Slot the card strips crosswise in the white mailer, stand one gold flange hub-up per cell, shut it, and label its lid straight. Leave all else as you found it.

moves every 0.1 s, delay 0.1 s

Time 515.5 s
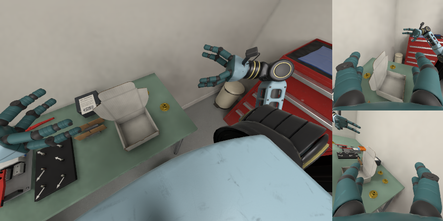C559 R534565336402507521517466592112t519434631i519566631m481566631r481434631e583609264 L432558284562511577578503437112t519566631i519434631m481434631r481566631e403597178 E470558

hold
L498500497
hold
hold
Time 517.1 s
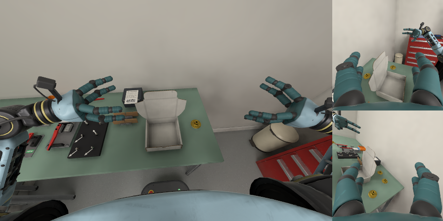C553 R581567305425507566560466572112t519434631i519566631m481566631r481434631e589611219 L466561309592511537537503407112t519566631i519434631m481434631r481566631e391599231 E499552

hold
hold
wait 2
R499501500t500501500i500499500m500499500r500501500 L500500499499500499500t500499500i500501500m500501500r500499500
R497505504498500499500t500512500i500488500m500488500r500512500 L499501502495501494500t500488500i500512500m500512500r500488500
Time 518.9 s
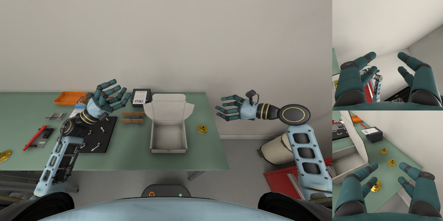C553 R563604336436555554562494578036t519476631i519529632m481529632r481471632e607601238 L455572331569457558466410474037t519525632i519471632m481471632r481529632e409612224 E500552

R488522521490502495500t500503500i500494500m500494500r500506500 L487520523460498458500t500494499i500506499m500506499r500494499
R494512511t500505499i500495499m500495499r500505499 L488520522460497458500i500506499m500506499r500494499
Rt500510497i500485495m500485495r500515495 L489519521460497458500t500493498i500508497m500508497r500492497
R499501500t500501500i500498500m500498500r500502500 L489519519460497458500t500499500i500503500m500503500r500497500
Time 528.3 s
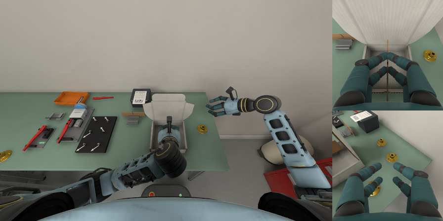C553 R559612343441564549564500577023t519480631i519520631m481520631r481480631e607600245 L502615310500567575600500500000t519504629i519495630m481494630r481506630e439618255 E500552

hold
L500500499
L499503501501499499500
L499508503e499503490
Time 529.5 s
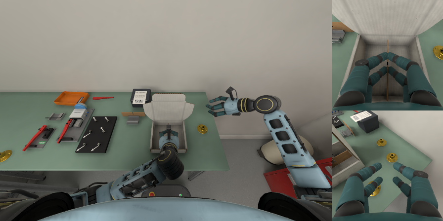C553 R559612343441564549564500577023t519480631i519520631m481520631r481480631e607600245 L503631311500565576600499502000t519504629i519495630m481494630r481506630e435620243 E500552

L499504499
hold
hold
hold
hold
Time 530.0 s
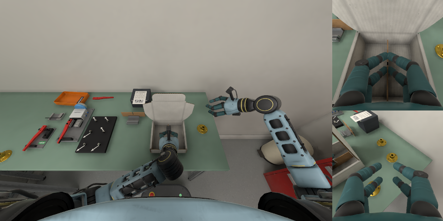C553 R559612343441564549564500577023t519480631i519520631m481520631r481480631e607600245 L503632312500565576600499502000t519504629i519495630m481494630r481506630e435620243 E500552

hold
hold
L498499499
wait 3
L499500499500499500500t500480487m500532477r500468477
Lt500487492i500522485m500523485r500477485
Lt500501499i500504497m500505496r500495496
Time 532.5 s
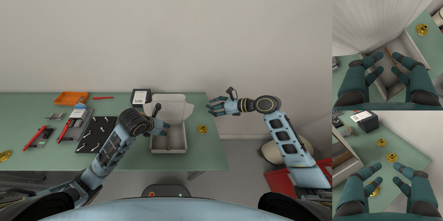C553 R559612343441564549564500577023t519480631i519520631m481520631r481480631e607600245 L486618317544584532575485436017t519517631i519483631m481483631r481516631e422616251 E500552

L429495507502526492500
L431494514505522493500
L434494522508519495500
L439494531509518496500
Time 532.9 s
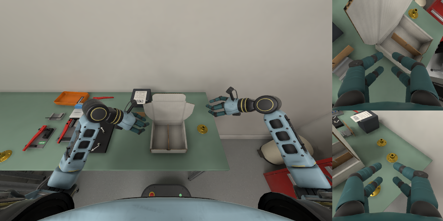C553 R559612343441564549564500577023t519480631i519520631m481520631r481480631e607600245 L466617320558579521554483418017t519517631i519483631m481483631r481516631e407610247 E500552

L443496539510517497500
L449502546510518497500
L454509549510520498500
L457519548509523498500
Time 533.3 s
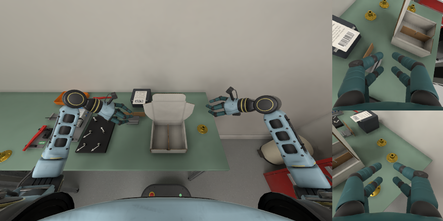C553 R559612343441564549564500577023t519480631i519520631m481520631r481480631e607600245 L447616334566573516533491406017t519517631i519483631m481483631r481516631e402604257 E500552

L460527544508525499500
L468527533507522499500
L477521522505516500500
L487513510503509501500
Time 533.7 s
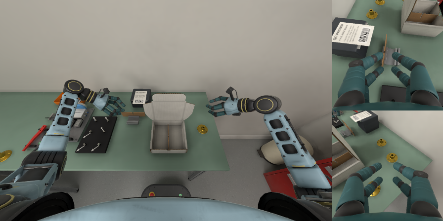C553 R559612343441564549564500577023t519480631i519520631m481520631r481480631e607600244 L434624348572570503505499400017t519517631i519483631m481483631r481516631e404596272 E500552

hold
hold
hold
hold
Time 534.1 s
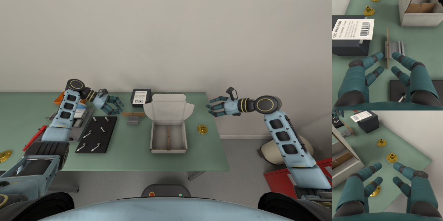C553 R559612343441564549564500577023t519480631i519520631m481520631r481480631e607600244 L432626350571570500500501400017t519517631i519483631m481483631r481516631e404594274 E500552

hold
hold
L501500499
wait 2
L503503499
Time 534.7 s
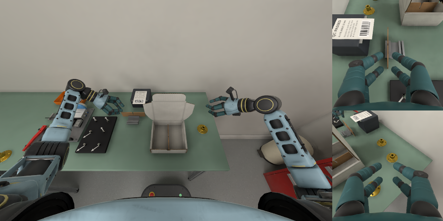C553 R559612343441564549564500577023t519480631i519520631m481520631r481480631e607600244 L432627350571571500500501400017t519517631i519483631m481483631r481516631e404594274 E500552

L505507499
L508514499
L510519499
L512521499
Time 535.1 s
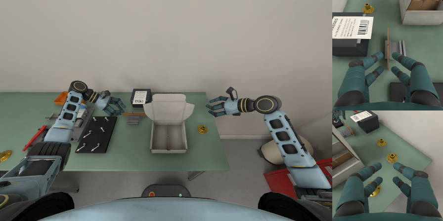C553 R559612343441564549564500577023t519480631i519520631m481520631r481480631e607600245 L434631350571571500500501400017t519517631i519483631m481483631r481516631e406596274 E500552

L511521499
L509517498
L506512498
hold
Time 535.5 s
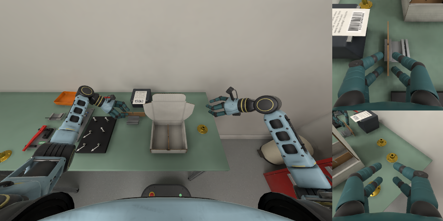C553 R559612343441564549564500577023t519480631i519520631m481520631r481480631e607600244 L438638350571571500500501400017t519517631i519483631m481483631r481516631e408598274 E500552

L501502499
hold
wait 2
Lt500494500i500506500m500505500r500495500
L499499499500499500500
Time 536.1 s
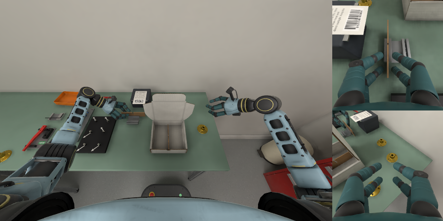C553 R559612343441564549564500577023t519480631i519520631m481520631r481480631e607600244 L438638350571571500500501400017t519516631i519483631m481483631r481516631e408598274 E500552

Lt500494500m500505500r500495500
L500500499500500500500t500494500i500506500m500505500r500495500
L500500499t500494500i500506500m500505500r500495500
L500499499500500500500t500494500i500506500m500505500r500495500
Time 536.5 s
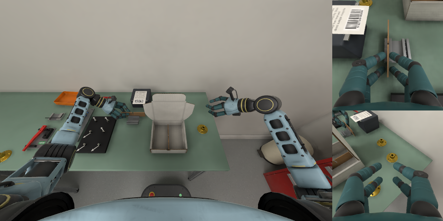C553 R559612343441564549564500577023t519480631i519520631m481520631r481480631e607600245 L438638350571571501500500400001t519508632i519491632m481490631r481510631e408598274 E500552

L500499499t500499500i500501500m500505500r500495500
L500499499500500500500t500494497i500509496m500506497r500493497
L500497499t500485492i500523487m500520489r500480489
L500493499t500477486i500534477m500531479r500469478
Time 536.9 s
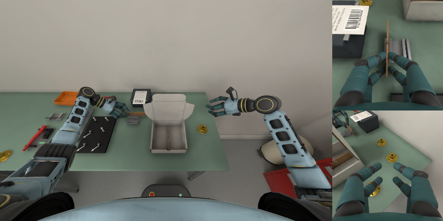C553 R559612343441564549564500577023t519480631i519520631m481520631r481480631e607600245 L438638350571571501500500400000t519506631i519492632m481492631r481508632e408598274 E500552

L499484499t500476484i500536473m500533475r500467475
L498476499i500535474m500533476
L497468499t500477485r500468476
L497466499t500477486
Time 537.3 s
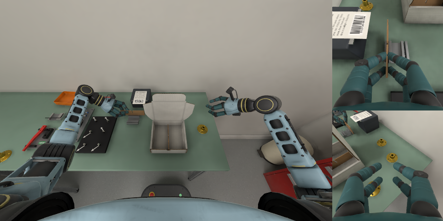C553 R559612343441564549564500577023t519480631i519520631m481520631r481480631e607600244 L437632350571571501500500400000t519505630i519493631m481493630r481506630e407597274 E500552

L498471498
L498479498
L499488499500501500500
L499494499
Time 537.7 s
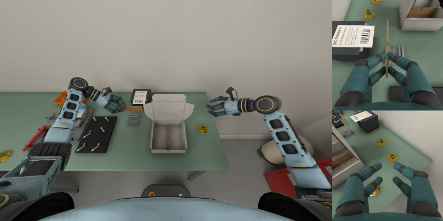C553 R559612343441564549564500577023t519480631i519520631m481520631r481480631e607600245 L436623350570571501500501400000t519505630i519493631m481493630r481506630e405595274 E500552

hold
hold
R495492494497498501500 L499498496504503500500
R489482488494496502500 L499495493511507501500
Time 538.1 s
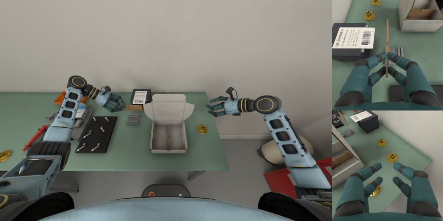C553 R559611343441564548564501577023t519480631i519520631m481520631r481480631e607600245 L436622350570571500499502400000t519505630i519493631m481493630r481506630e405595274 E500552

R479468480488492504500 L498492486520514502500
R470458473483489505500 L497489481528519502500
R463454468480487506500 L499485476533522501500
R458453466479486507500 L502483472536523500500
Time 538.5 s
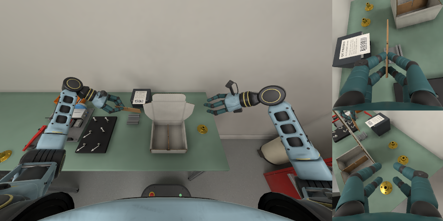C553 R549599334433568530555518582023t519480631i519520631m481520631r481480631e609596253 L435618345569572508479531407000t519505630i519493631m481493630r481506630e401598266 E500552

R455455465478486508500 L508481469538522498500
R452457466479486508500 L514480467539520495500e499519455
R449460468480486507500 L522478466539518492500e508523453
R445463470480486507500 L527476465539515490500e517525453
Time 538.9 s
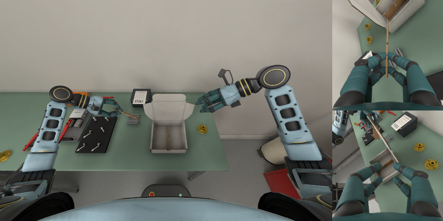C553 R533584322425566502539543582023t519480631i519520631m481520631r481480631e604593267 L440611334575562522462569439000t519505630i519493631m481493630r481506630e400604250 E500552

R441468474478486507500 L531474466540514489500
R437473479477487507500 L533471468540514487500
R433481487474488507500e447500539 L535469471539515486500
R432489493472490507500 L535467473538515485500
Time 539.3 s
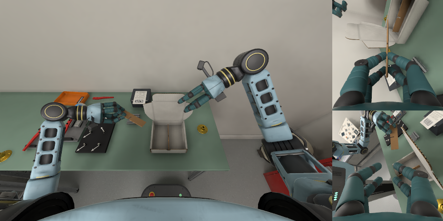C553 R511574314422556472522566571023t519480631i519520631m481520631r481480631e590591282 L452601324587537533466593485000t519505630i519493631m481493630r481506630e408612236 E500552

R442496498475493505500 L535466475537516482500
R457500499481496504500 L535465475536516479500
R476501499489498502500 L536465475534514476500
R490500499 L536467475531511473500
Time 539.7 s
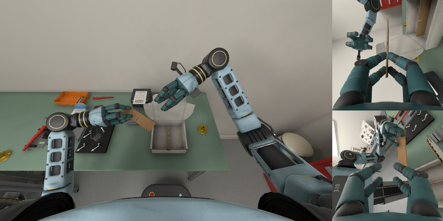C553 R495573313423543454514583553023t519480631i519520631m481520631r481480631e577592288 L464589315597503525489594531000t519505630i519493631m481493630r481506630e422617231 E500552

L531472479524508476500
L523479485517505481500
L513488492509503488500
R499500499 L505495496504502494500t500478487m500533476r500468477
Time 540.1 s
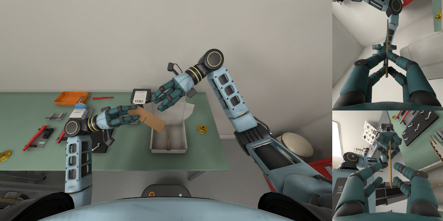C553 R494573314422542453514584552023t519480631i519520631m481520631r481480631e575592289 L473580309596475516514584552000t519505630i519493631m481493630r481506630e433620230 E500552

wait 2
Li500536473
hold
R499501497
R497504494
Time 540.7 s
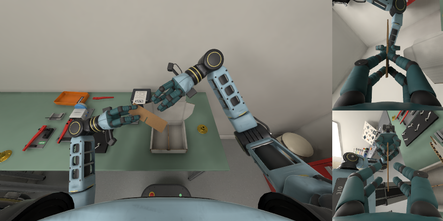C553 R494573313422542453514584553023t519480631i519520631m481520631r481480631e575592289 L473580309595473514516583553000t519505630i519493631m481493630r481506630e434620230 E500552

R493507489
R490510485
R489511483499500501500
R489511483
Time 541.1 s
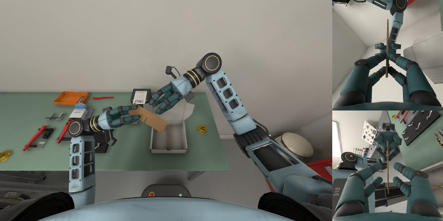C553 R491576310422542453514584553023t519480631i519520631m481520631r481480631e575595286 L473580309595473514516583553000t519505630i519493631m481493630r481506630e434620230 E500552

R492509486
R494507490500500500500
hold
hold
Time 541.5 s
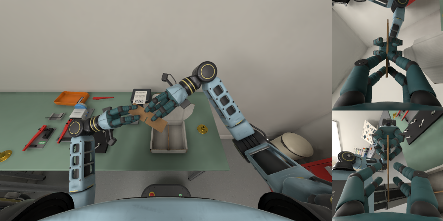C553 R488579306422542453514584552023t519480631i519520631m481520631r481480631e575597284 L473580309595473514516583553000t519505630i519493631m481493630r481506630e434620230 E500552

hold
Rt500505500i500494500m500494500r500506500
hold
Rt500505500i500494500m500494500r500506500
Rt500505500i500494500m500494500r500506500
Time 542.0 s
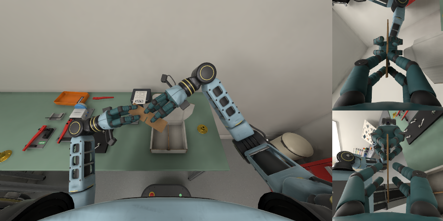C553 R488579306422542453514584552015t519484631i519515631m481515631r481485631e575597284 L473580309595473514516583553000t519505630i519493631m481493630r481506630e434620230 E500552

Rt500505500i500494500m500494500r500506500
Rt500505500i500494500m500494500r500506500
Rt500505500i500494500m500494500r500506500
Rt500505500i500494500m500494500r500506500
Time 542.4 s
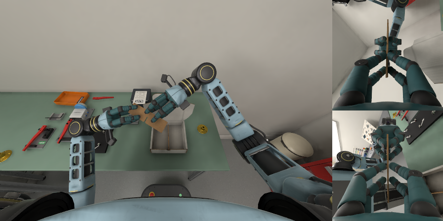C553 R488579306422542453514584552003t519490631i519509632m481509631r481491631e575597284 L473580309595473514516583553000t519505630i519493631m481493630r481506630e434620230 E500552

Rt500505500i500499500m500499500r500501500
Rt500508496i500486493m500486493r500514493
Rt500516490i500473482m500473482r500527482
Rt500522484i500463472m500464472r500536473
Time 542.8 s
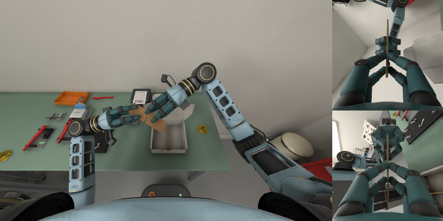C553 R488579306422542453514584552000t519494630i519507631m481507631r481494631e575597284 L473580309595473514516583553000t519505630i519493631m481493630r481506630e434620230 E500552

Rt500522486i500465474m500465474r500534474
Rt500521487m500466475r500534475
hold
Lt500479487m500533474r500469477
hold
R501499499
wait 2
L500500499500499500500t500489495i500521489m500519490r500483491
Lt500501500i500501500m500500501r500499500
Lt500502500i500498500m500498500r500502500
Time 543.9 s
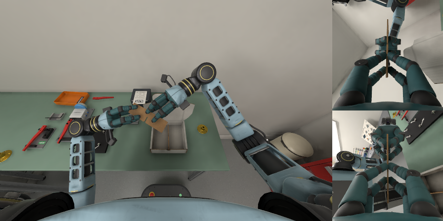C553 R488579306422542453514584552000t519494630i519506631m481506631r481494631e575597284 L473580309595473515515583553000t519506631i519492632m481493631r481507631e434620230 E500552

Lt500504500i500496500m500496500r500504500
Lt500511500i500490499m500490499r500510500
R501499499500499500500 Lt500520500i500480499m500479499r500520500
R501500499500500500500 L494501498t500517500i500484499m500484500r500517500
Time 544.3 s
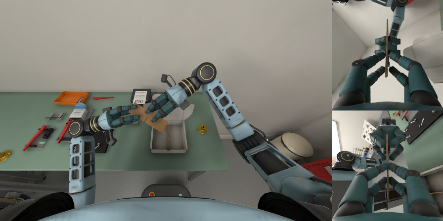C553 R488579306422542453514584552000t519494630i519506631m481506631r481494631e575597284 L473580309595473515515583553018t519517631i519482632m481483631r481516631e434620230 E500552

L486503496t500510500i500490500m500490500r500511500
R500500499 L473507495499500500500i500497500
R500500499501499500500 L461510494495498500500
R502505500505498498500 L448512494486492499500
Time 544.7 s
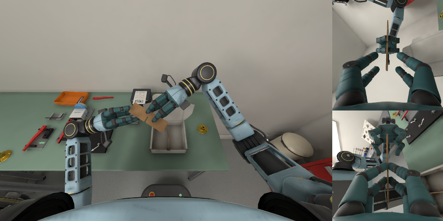C553 R488579306422542453514584552000t519494630i519506631m481506631r481494631e575597284 L465582308595473516515584551038t519527631i519473631m481473631r481527631e431619228 E500552

R505513501510497496500 L439514494476486498500
R510525504518494493500 L435515493468481495500
R514536506525490489500 L433516493465478493500
R517543508530488487500 L433516492465476491500
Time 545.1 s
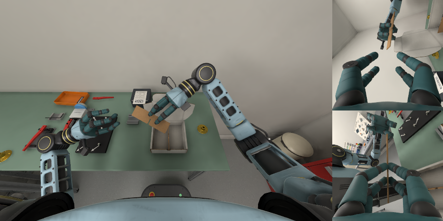C553 R491587307429555457515572568000t519494630i519506631m481506631r481494631e577596285 L443588307588480543511597523038t519527631i519473631m481473631r481527631e427616216 E500552

R519547509533486486500 L432516492467474489500
R519547509534486485500 L432517491469472488500
R520548509534486485500 L433517490470470487500
R519547508534487485500t500520488m500466474 L433517490471469486500
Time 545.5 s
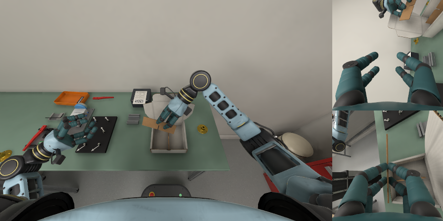C553 R498605311446580474511537592000t519494630i519506631m481506631r481494631e583594285 L418594305567492574523597490038t519527631i519473631m481473631r481527631e427611203 E500552

R518545507532487486500 L433517490473468485500
R514536505526490489500 L433518490475467484500
R511525504518493492500 L433518490477466484500e497484478
R506513502510496496500 L433517491479467483500e492483480
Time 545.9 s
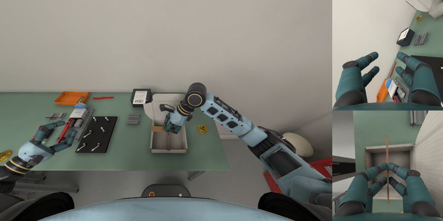C553 R503618314461592497501504600000t519494630i519506631m481506631r481494631e588594282 L394601302535510593547584474038t519527631i519473631m481473631r481527631e426606195 E500552

R503506500 L433517491481468482500e485482484
L432516491482469481500
L432516491483469481500
L431515491484470480500
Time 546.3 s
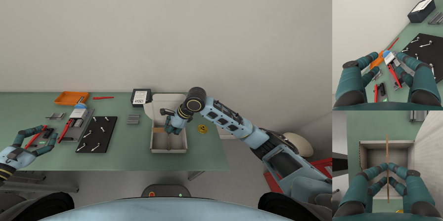C553 R504620315462592500500500600000t519494630i519506631m481506631r481494631e589594281 L367608299501530595576562480038t519527631i519473631m481473631r481527631e419599191 E500552

L432514492485471479500e466483502
L431514492486472478500e465487510
L431515491486471477500e463486514
L431515491486470477500e460481517
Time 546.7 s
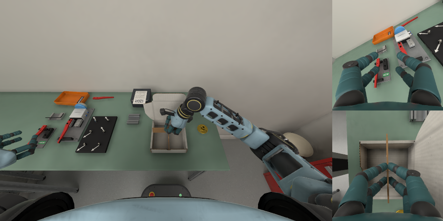C553 R504620315462592499500500600000t519494630i519506631m481506631r481494631e589594281 L345613297484546587592539496038t519527631i519473631m481473631r481527631e407594193 E500552

L431515491486469477500
L431515492487467477500
L432515492487465477500
L432514492487464478500
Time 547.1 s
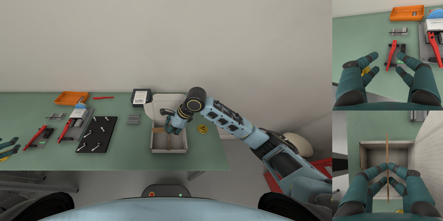C553 R504620315462592500500500600000t519494630i519506631m481506631r481494631e589594281 L321620294471565570595513527038t519527631i519473631m481473631r481527631e392587203 E500552

L435513492487464480500e460469545
L447510493489469485500
L461506494491476490500
L478502495494485495500
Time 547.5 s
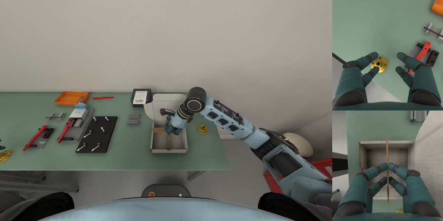C553 R504620315462592499500500600000t519494630i519506631m481506631r481494631e589594281 L301625291465580549581499559038t519527631i519473631m481473631r481527631e381578217 E500552

hold
hold
R501499499
Rt500519489r500534474
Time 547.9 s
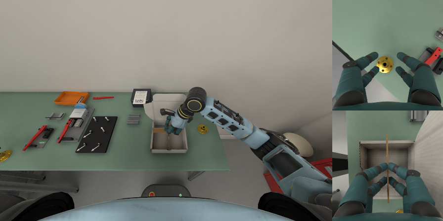C553 R504620315462592499500500600000t519494630i519506631m481506631r481494631e589594281 L298625290464582544577500564038t519527631i519473631m481473631r481527631e379576219 E500552

hold
hold
L501498500
L502497499
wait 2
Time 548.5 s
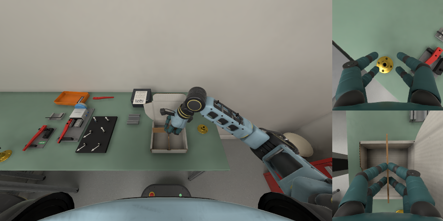C553 R504620315462592499500501600000t519494630i519506631m481506631r481494631e589594281 L299625291463582544577500564038t519527631i519473631m481473631r481527631e379576219 E500552

hold
R501503499501500499500 L499503499i500501500r500499500
R501507499 L497507499t500495499i500509498m500508498r500492498
R500512498501501499500 L495514500t500498500i500503500m500502500r500498500
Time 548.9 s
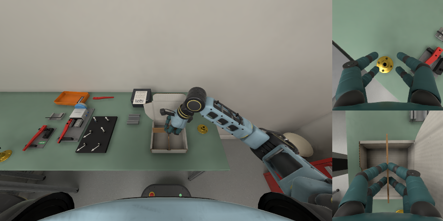C553 R504621315463593500500500600000t519494630i519506631m481506631r481494631e589594281 L298626291463582544577500564036t519526631i519474631m481474631r481525631e379576220 E500552

R501514498 L494519500t500493498i500511497m500511497r500489497
R501514498 L494522501501499501500t500500501i500498501m500499501r500502501
R501513499 L495521501t500501501m500498501
R501514499 L497517502t500503501i500495501
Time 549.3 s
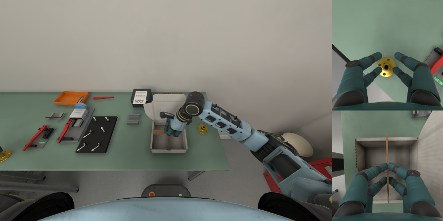C553 R504626314463593501500499600000t519494630i519506631m481506631r481494631e590596279 L296633291463582544576500565029t519523631i519478631m481478630r481522631e379577224 E500552

R501515499 L499512501500500500500
R501521499t500521487m500466475r500534475 L500506501
R501526500
R501532500
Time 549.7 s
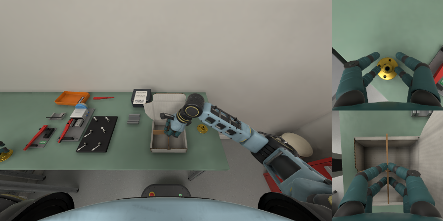C552 R504627316462592502501498600000t519494629i519506630m481506630r481494630e590596280 L295637293463582544576500565033t519525631i519475631m481476631r481524631e379578228 E500552

R501501503500500500500
hold
R499502504499500500500
hold
